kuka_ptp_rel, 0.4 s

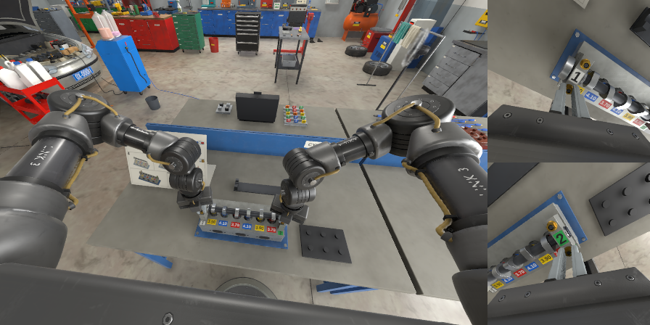R joints 93 12 -118 122 -65 -12 36, 381 -113 142, 0 0 -100, -33 -95 0, 12. L joints 91 28 -117 126 -67 -15 21, 388 202 143, 0 0 -100, 29 -96 1, 12. Torso joints 909. Base. Camera 129 8 736, 66 7 -75, 11 -99 0

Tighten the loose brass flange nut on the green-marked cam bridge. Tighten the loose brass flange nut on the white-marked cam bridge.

R: PTP_REL {A1 -1.20, A2 0.56, A3 1.89, A4 -0.30, A5 -1.93, A6 -0.17, A7 46.12}
R: GRIP(7.2)
L: PTP_REL {A1 0.20, A2 -0.09, A3 -0.25, A4 -0.09, A5 0.21, A6 0.13, A7 -47.71}
L: GRIP(6.3)
